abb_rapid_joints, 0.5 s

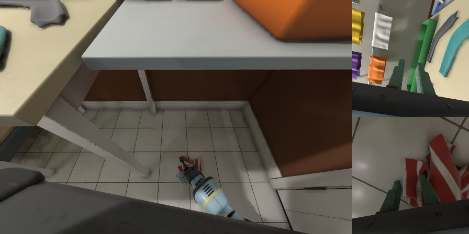R joints 54 1 -48 59 7 -47 -3, 431 -16 44, 17 19 -97, 74 -67 0, 36. L joints 155 128 -33 134 115 -61 -70, 322 450 957, 100 -2 -6, -6 -1 -100, 23. Torso joints 7. Base. Head 9 57. Camera 314 11 878, 53 9 -84, 16 -99 0
T_ROB_R: MoveAbsJ [53.7,1.0,-47.8,58.7,6.8,-47.4,-3.2], vmax, fine, tool0;
T_ROB_R: g_MoveTo 36.4;
T_ROB_L: MoveAbsJ [154.7,128.4,-33.0,134.0,114.7,-61.1,-70.1], vmax, fine, tool0;
T_ROB_L: g_MoveTo 23.1;
Set_torso [7.3];
Set_base [0.0,0.0,0.0];
Set_head [9.2,57.2];

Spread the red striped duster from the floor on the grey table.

T_ROB_R: MoveAbsJ [60.4,-7.2,-45.8,44.6,5.0,-52.2,1.5], vmax, fine, tool0;
T_ROB_R: g_MoveTo 28.3;
Set_base [0.1,0.0,0.0];
Set_head [9.1,57.2];
